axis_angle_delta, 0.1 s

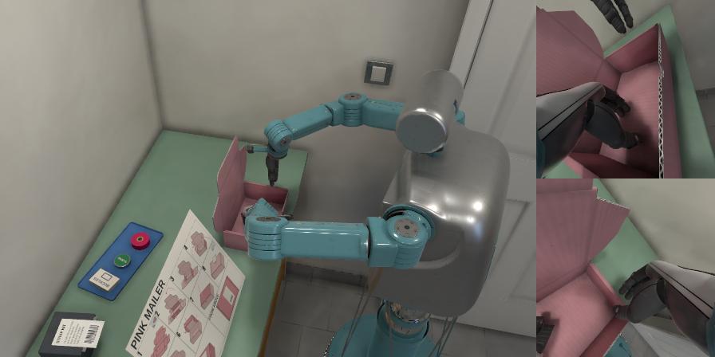R 537 -75 935, -13 30 -94, 38 -86 -33, 23, tips 15 28 124, 21 66 125, 4 66 125. L 526 79 837, 0 0 -100, -77 64 0, 45, tips 15 -17 125, 21 -77 125, 4 -77 125. Base. Camera 19 1036 2085, 32 -66 -68, -90 -44 1

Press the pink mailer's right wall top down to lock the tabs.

right position: -0.3 1.4 -1.5; rotation: 0.83 0.43 -0.36 1.4; gripper: 2.3; thumb: 0.0 0.0 0.0; index: 0.0 0.1 0.0; middle: 0.0 -0.1 0.0
left position: -0.2 0.3 -1.3; rotation: 0.29 -0.01 0.96 0.4; gripper: 4.3; thumb: 0.3 -0.2 0.0; index: 0.0 0.2 0.0; middle: 0.1 0.0 0.1
base: 0.0 0.0 0.0
